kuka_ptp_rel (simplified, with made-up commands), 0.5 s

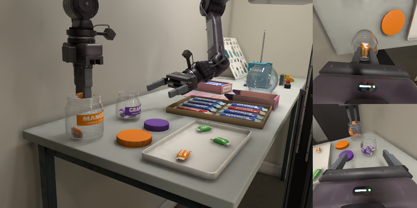R joints 37 56 -122 101 58 2 -130, 378 -131 85, 75 61 -25, 63 -78 0, 110. L joints 87 13 -116 62 -65 9 9, 568 105 120, 0 0 -100, -73 68 0, 23. Torso joints 846. Base. Camera 364 770 265, 3 -97 -24, -100 -4 3

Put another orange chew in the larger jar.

R: PTP_REL {A1 -0.04, A2 0.00, A3 -0.02, A4 0.02, A5 0.06, A6 0.01, A7 -0.06}
L: PTP_REL {A1 -6.37, A2 -3.61, A3 -2.08, A4 -8.22, A5 4.50, A6 -0.37, A7 -2.66}
L: GRIP(21.3)
